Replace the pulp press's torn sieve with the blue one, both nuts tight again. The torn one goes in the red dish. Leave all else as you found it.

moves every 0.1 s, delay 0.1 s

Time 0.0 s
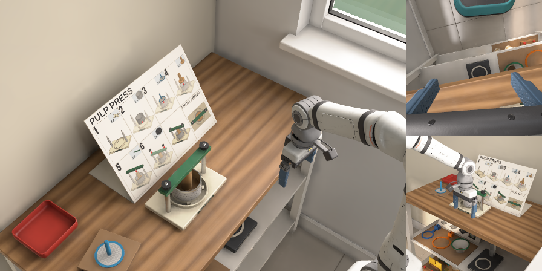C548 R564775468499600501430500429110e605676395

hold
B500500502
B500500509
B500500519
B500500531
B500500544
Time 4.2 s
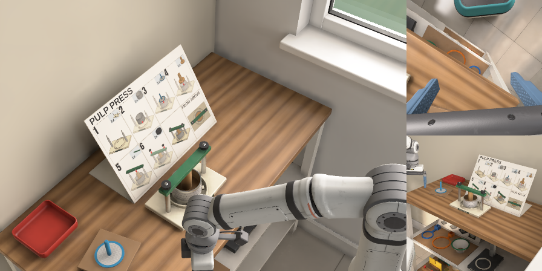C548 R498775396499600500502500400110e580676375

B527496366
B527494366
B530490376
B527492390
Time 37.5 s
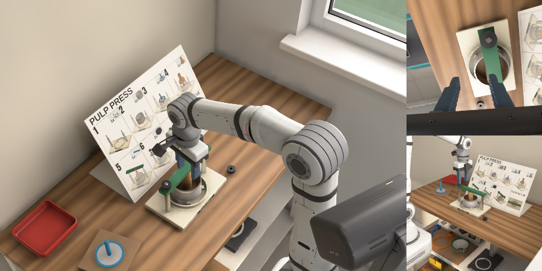C548 R488768462500600500436500577043e550677402

R475493491501551501500
R479502492501551500500
R485513494500545500500
R491520497500534500500
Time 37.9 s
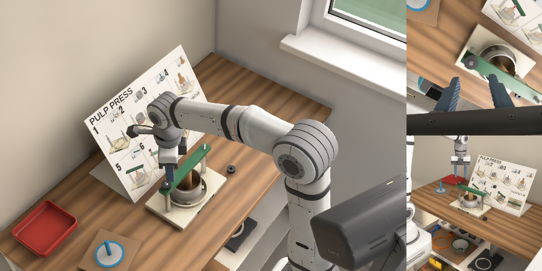C548 R477766458500600500509500600043e545678403

R497517499500521501500
R499509500500509501500
hold
R500499500500500500500
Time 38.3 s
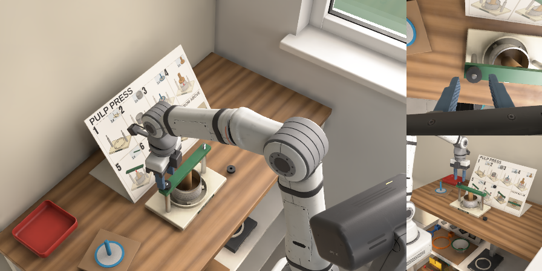C548 R474772458500600500542500591043e542678405

hold
hold
R500507500
R500514500
R500517500
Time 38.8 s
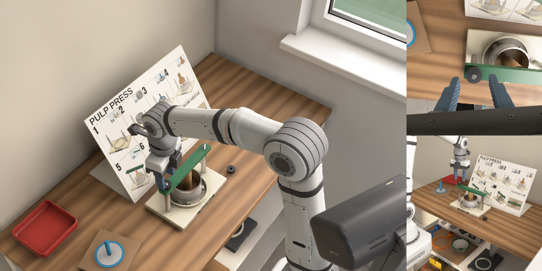C548 R474773458500600500542500591043e542679405

R500515500500500500474
R500508500
hold
hold
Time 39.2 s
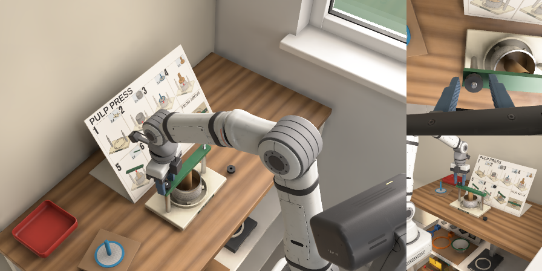C548 R474779458500600500542500591043e540679407

R500500500
hold
R500500501500496500500
R500499501500475500500
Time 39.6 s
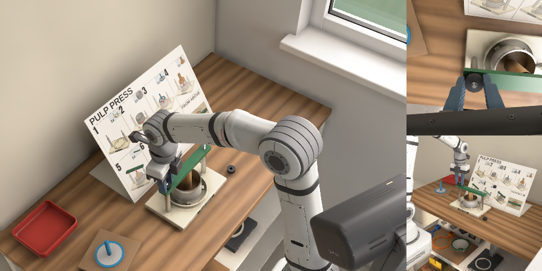C548 R474779458500600500542500591026e540679407

R500498501500453500500
R500497501500442500500
R500496501500440500500
R500495501499440500500
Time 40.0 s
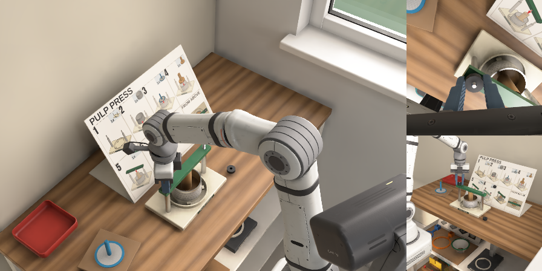C548 R474779458500600500485500599026e540679406

R500495501499440500500
R500495501499440500500
R500495501499440501500
R500495501499440501500
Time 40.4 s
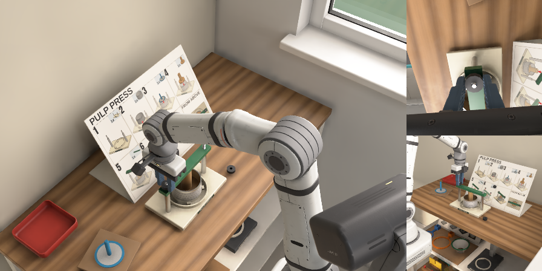C548 R474779458500600500414500550026e540679407

R500495501500440500500
R500495501500440500500
R500495501500440500500
R500495501500441501500
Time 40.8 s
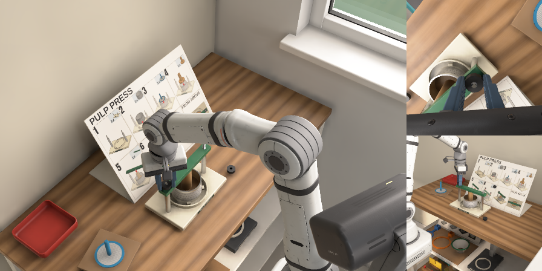C548 R474779458500600499407500464026e540679407

R500495501500441501500
R500495501500440501500
R500495501500440501500
R500495501500441501500
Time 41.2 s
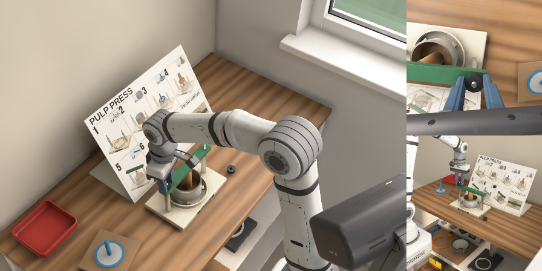C548 R474779458500600500470500405026e540679407

R500495501500441500500
R500495501500440500500
R500495501499440500500
R500495501499440500500
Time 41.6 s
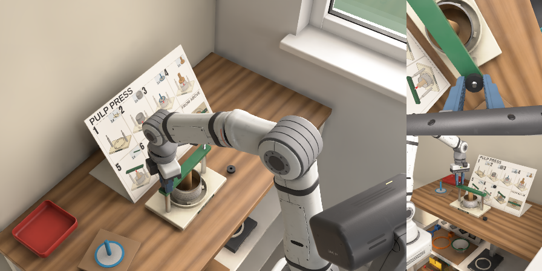C548 R474779458500600500556500417026e540679406

R500496501499441501500
R500496500500441501500
R500496500500440501500
R500496500500440500500
